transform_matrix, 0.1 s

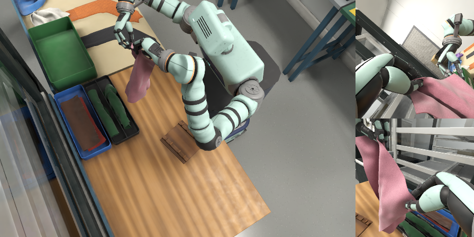R 517 -99 1136, -8 69 -72, 93 30 19, 0, tips 13 33 105, 18 42 105, 4 42 106. L 528 9 1236, 28 -54 -79, -31 73 -61, 0, tips 14 -38 103, 20 -44 105, 4 -41 104. Base. Camera 741 506 1938, -27 -31 -91, -87 49 8
right matrix: -0.353 0.933 -0.076 0.517 0.658 0.305 0.688 -0.099 0.665 0.193 -0.721 1.136; gripper: 0.000; thumb: 0.013 0.033 0.105; index: 0.018 0.042 0.105; middle: 0.004 0.042 0.106
left matrix: -0.909 -0.311 0.278 0.528 -0.416 0.731 -0.541 0.009 -0.035 -0.607 -0.794 1.236; gripper: 0.000; thumb: 0.014 -0.038 0.103; index: 0.020 -0.044 0.105; middle: 0.004 -0.041 0.104
base: 0.000 0.000 0.000

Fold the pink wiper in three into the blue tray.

right matrix: -0.364 0.932 0.001 0.529 0.713 0.278 0.643 -0.107 0.599 0.235 -0.766 1.138; thumb: 0.016 0.058 0.094; index: 0.016 0.027 0.098; middle: 0.004 0.033 0.101
left matrix: -0.866 -0.378 0.326 0.539 -0.498 0.699 -0.513 0.008 -0.033 -0.607 -0.794 1.229; thumb: 0.015 -0.054 0.096; index: 0.016 -0.032 0.099; middle: 0.004 -0.038 0.102
